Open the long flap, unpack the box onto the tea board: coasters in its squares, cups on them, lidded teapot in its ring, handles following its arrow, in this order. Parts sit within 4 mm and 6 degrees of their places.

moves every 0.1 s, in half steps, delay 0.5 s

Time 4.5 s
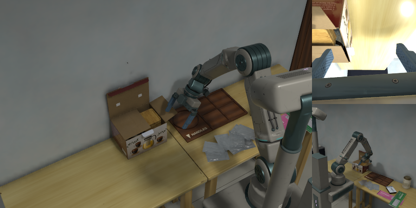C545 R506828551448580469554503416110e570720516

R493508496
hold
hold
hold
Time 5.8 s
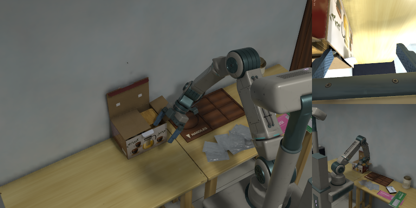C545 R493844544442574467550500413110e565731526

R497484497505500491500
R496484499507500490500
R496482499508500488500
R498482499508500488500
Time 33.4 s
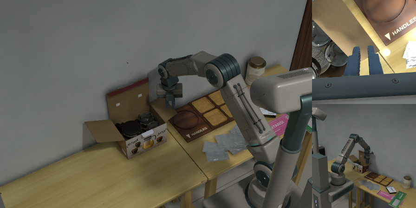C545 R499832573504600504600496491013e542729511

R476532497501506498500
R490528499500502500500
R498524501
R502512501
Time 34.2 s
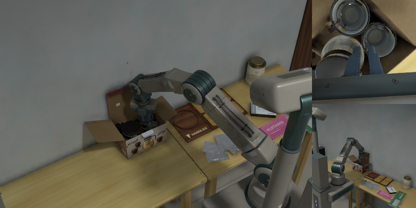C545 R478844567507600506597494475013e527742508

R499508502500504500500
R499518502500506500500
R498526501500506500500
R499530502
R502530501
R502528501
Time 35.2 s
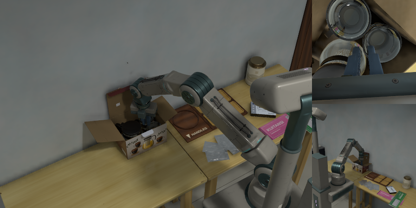C545 R478850567507600506596495472013e525746510

R500502500
R500500500500500500487
hold
hold
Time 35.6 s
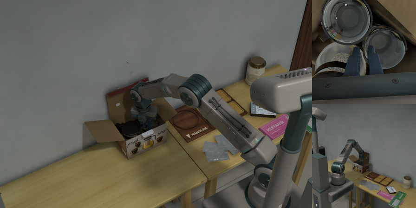C545 R478854567507600506596495472013e524748510

hold
hold
hold
R500488500
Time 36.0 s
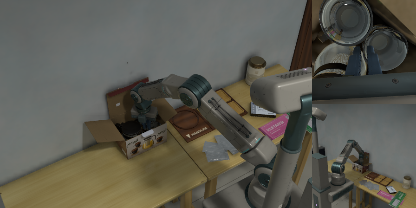C545 R478855567507600506596495472004e524748511

R500472500
R500458500
R500452500
R493452502502498501500
R487456501504498501500
R484458497507496504500
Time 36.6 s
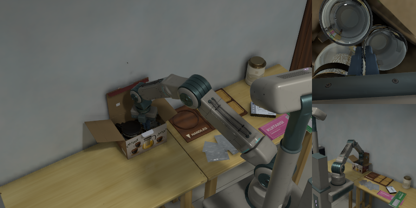C545 R478853567507600506596495472004e525747510

R487456496511496505500
R497452497511494505500
R507448498508490502500
R524446505502486499500
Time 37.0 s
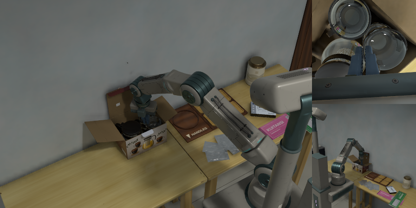C545 R477844568507600507596495472004e526742508

R538446513495484494500
R560454530492480493500
R579464544490476491500
R594474556492472491500e557484541
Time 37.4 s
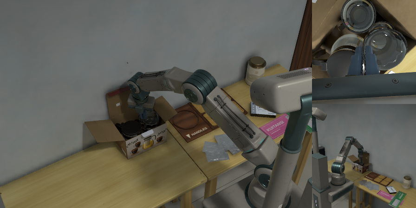C545 R475834567503599514597500476004e529735503

R600486564493470494500e559488542
R603500567495468496500
R601512567497468497500
R597522568499468498500
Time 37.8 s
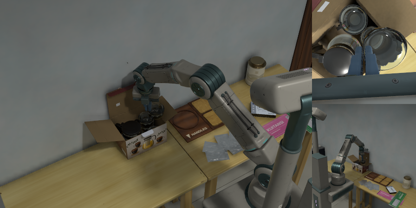C545 R485824571505599511599497489004e537729506

R593532566500468500500
R593538566502468501500
R594538565502468501500
R594540565500468500500
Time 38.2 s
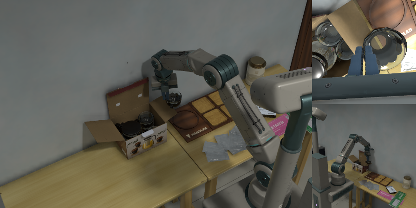C545 R506822584506599508599493512004e549727514

R595544567500468500500
R593546566500468500500
R592546564500468500500
R587544560502470501500
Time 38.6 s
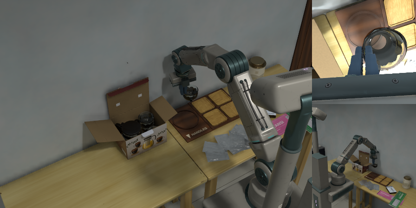C545 R523828596505599509595493532004e557729521

R580544556502474501500
R564542546501478498500
R546540534501482498500
R527536520
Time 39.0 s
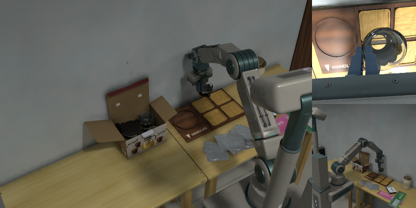C545 R545838611502600509583493556004e571739534

R514534510502494501500
R503530503
R500522500
R501512498
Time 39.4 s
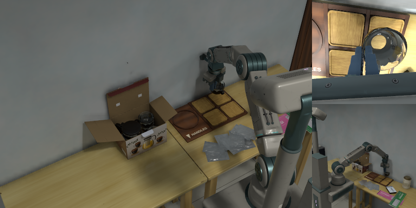C545 R561848621500600509571493570004e580749541

R502504499
hold
hold
R502506501500502500500
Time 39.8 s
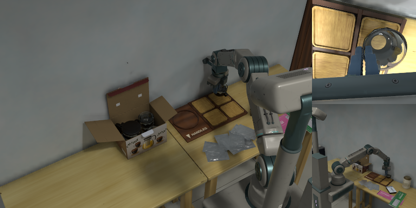C545 R564854623500599510568493573004e581752543

R502514501501504498500
R502518501
R499514502500502500500
R500510500
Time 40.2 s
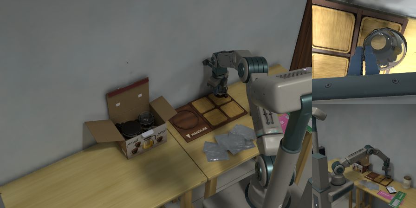C545 R564856623500599510568493573004e581753544

R500508500
R500506500
R500504500500500500510
R500502500500500500508
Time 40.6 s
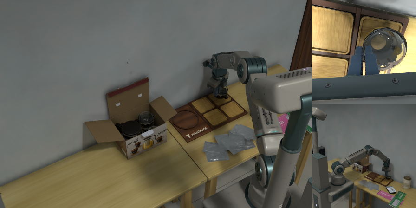C545 R564859623501599510570492571004e580755544

hold
hold
hold
hold
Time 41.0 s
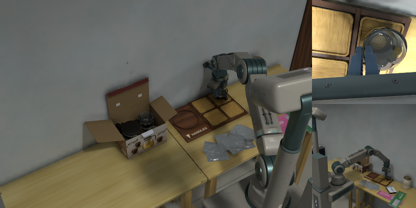C545 R564860624500599510570493571004e580756545

hold
hold
R501486498
R499474496
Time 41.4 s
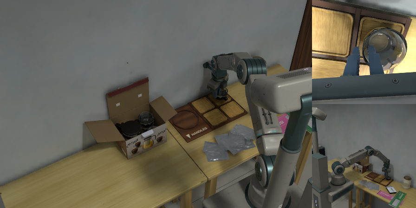C545 R564860624500599510570493571012e580756545

R498462493
R492460491500504500500
R480456484498514501500
R465456471497526503500
R447458460495536503500
R433460451495544503500
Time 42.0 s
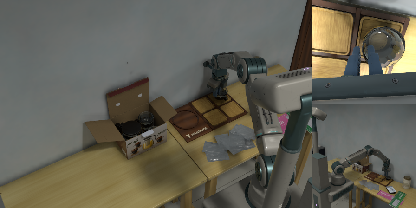C545 R564857623500599510570493571012e581752543

R426464447495550503500
R426468445497552503500
R428472446497552503500
R426472447497554503500
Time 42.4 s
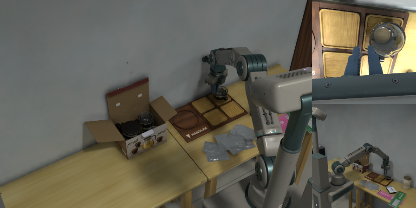C545 R560849620500600509577494564012e578747540

R426472447499554504500
R424474447499552504500
R424476447499552504500
R424478447499554502500
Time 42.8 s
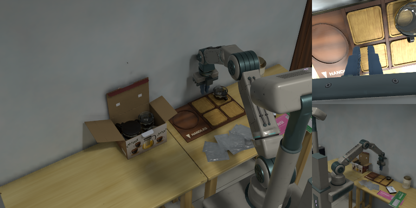C545 R544841608501600506595498530012e565737531

R424480447499554502500
R424482447499554502500
R426488447501554502500
R424496447501554502500
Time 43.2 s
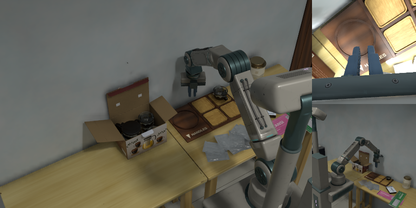C545 R530836598500600505600500496012e557733525

R423508449501554502500
R424516453501554502500
R427526458503554503500
R429530463505552504500
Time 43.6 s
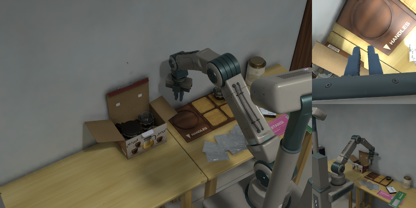C545 R513831588501600505591501458012e547730516

R439530474505544504500
R449526488503538503500
R461518499503532503500
R467512507501524502500
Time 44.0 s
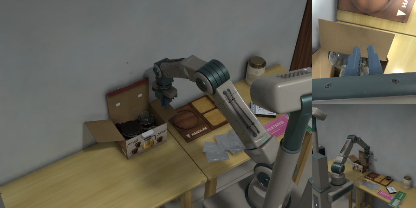C545 R497832577502600506568503427012e536731508

R476510510501516502500
R487514509501510502500
R495516503
R500514500
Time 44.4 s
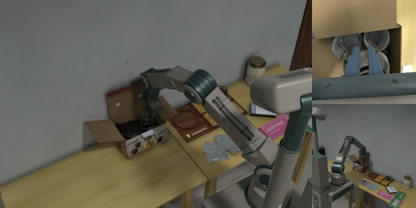C545 R484838572502600509540507408012e526737503

hold
R500504500
hold
hold
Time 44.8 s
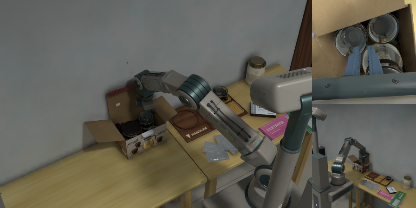C545 R479842574502600509526509404012e522743504

R502512499
R503526497
R502534499
R500532500
R500528500
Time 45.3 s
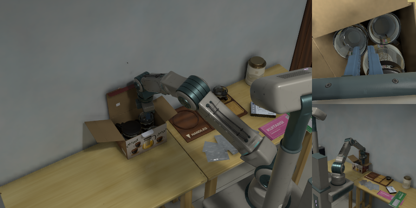C545 R479843574502600510526509404012e522744504

R500526500e497514510
R500524500e499512510
R502518501
R502510501
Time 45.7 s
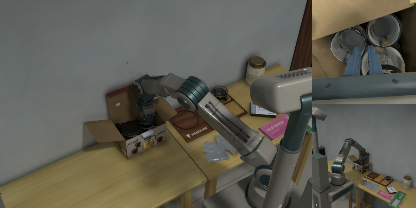C545 R479848573502600510527509404012e521746505

R500506500
hold
hold
R500500500500500500488
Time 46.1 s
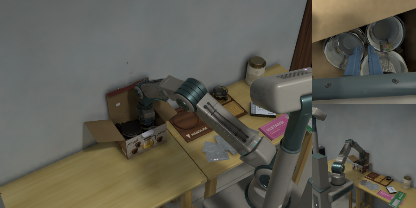C545 R479854573502600509527509404012e520749506

hold
R502500501
hold
hold
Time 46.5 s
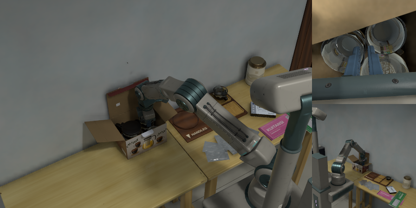C545 R479855573502600510527509404012e520749507

hold
R500486500
R500472500
R500458500
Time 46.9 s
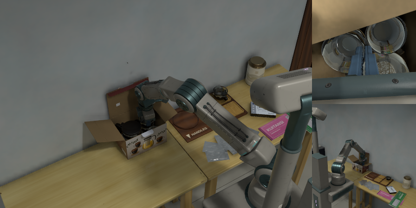C545 R479855573502600510527509404003e520749507

R501456498
R498460491501498498500
R499464483501496498500
R500460477502492501500
R502452478503488503500
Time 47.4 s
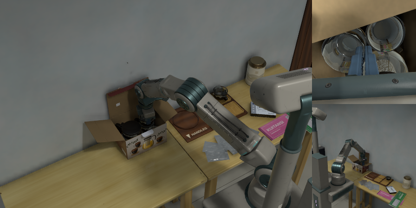C545 R479851573502600510527509404003e521748506

R508446488501484502500
R518444501500478500500
R537444517501468498500
R554446528499460498500
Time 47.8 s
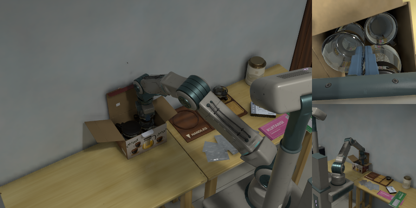C545 R479842570502599510530509405003e523741502

R570454539499454498500
R578466547497450497500
R583476553497448497500
R581482557498450499500
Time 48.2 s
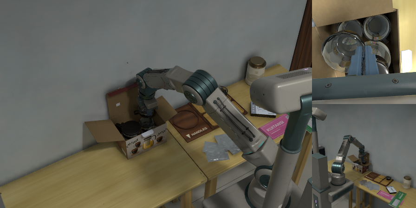C545 R483831570499599511545510411003e529732500

R580488561498450499500
R578496560500448500500
R576508560500448500500
R575516559501448498500
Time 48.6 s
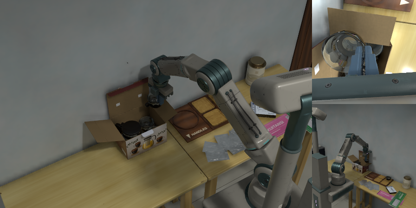C545 R499823579498600509573508432003e541726506

R575526559501446498500
R573534558501446498500
R573540558500448500500
R571544558500448500500
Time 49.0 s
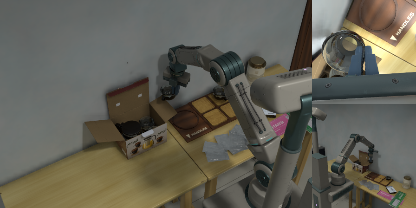C545 R515822591494600507593508463003e553726515

R571548558500450500500
R569550557500450500500
R568554553500452500500
R567554549502456501500
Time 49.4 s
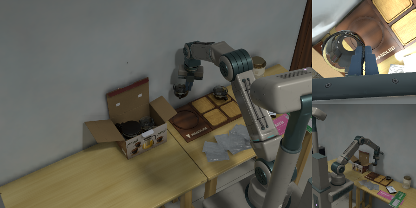C545 R529828601494600504600507497003e560730523

R557552539502464501500
R543548531502474501500
R525544522502482501500
R513540514500490500500
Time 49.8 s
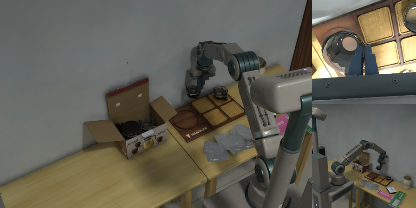C545 R545839615492600501593507537003e572744538

R502532507
R498524501
R498512499
hold
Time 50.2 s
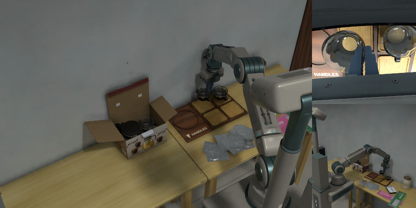C545 R555850621492600500583507555003e578754544

R502500499
hold
hold
R499508496500502500500
